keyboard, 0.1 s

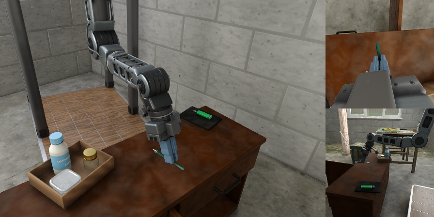R 49 478 546, 27 93 -25, -67 -1 -74, 8. Camera 528, 3 50 87, 100 -5 0

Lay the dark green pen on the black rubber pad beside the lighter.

> d9 r1 w21 x1
